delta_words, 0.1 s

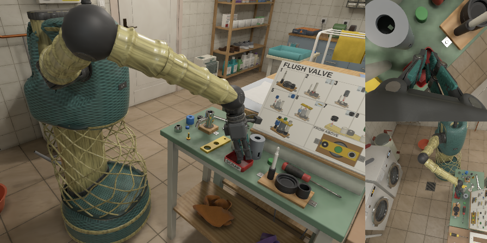R 248 540 739, 31 95 -9, -27 0 -96, 11. Camera 587, 2 48 88, 100 -3 0

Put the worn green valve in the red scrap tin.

R right 1 down 1 tipaway 0 open 9
